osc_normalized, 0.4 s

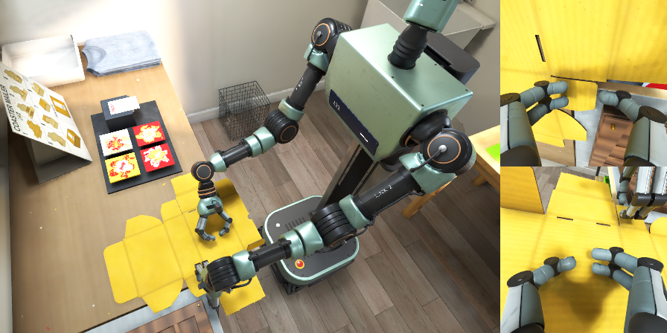R 558 32 11, 9 77 -63, 97 7 23, 20, tips 0 -19 129, 12 18 130, -12 18 130. L 651 164 5, 17 -19 -97, 3 98 -19, 39, tips 0 28 129, 12 -28 131, -12 -28 131. Base. Camera 700 420 1028, -30 -49 -82, -90 43 7

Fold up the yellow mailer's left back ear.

[-0.002, 0.000, 0.001, 0.000, 0.000, 0.000, 0.57, 0.000, 0.000, 0.000, 0.000, 0.000, 0.000, 0.000, 0.000, 0.000, 0.005, -0.036, 0.003, -0.004, 0.003, 0.014, 0.36, 0.000, 0.006, 0.001, 0.000, 0.000, 0.000, 0.000, 0.000, 0.000, 0.000, 0.000, 0.000]
